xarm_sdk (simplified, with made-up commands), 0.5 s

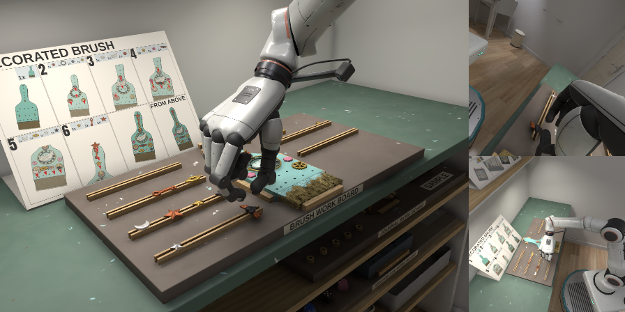R 462 -225 855, 0 12 -99, 31 94 11, 6, tips 24 47 155, 25 86 157, 9 62 105, -14 57 94, -30 56 84. Base. Camera 183 320 1205, 44 -80 -41, -89 -46 -4
arm.set_servo_cartesian([461.8, -225.3, 854.7, 173.7, -2.3, 162.1])
arm.set_gripper_position(35)
arm.move_thumb(24.1, 47.1, 155.0)
arm.move_index(25.0, 86.3, 157.0)
arm.move_middle(9.2, 61.8, 105.3)
arm.move_ring(-13.8, 57.4, 93.5)
arm.move_little(-30.0, 55.6, 84.4)
base.move(0.0, 0.0, 0.0)

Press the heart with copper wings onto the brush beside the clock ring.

arm.set_servo_cartesian([456.7, -222.2, 840.0, 174.1, -2.3, 163.4])
arm.move_thumb(24.1, 46.4, 154.9)
arm.move_index(25.0, 85.6, 156.6)
arm.move_middle(8.9, 61.3, 105.0)
arm.move_little(-29.7, 55.6, 84.4)
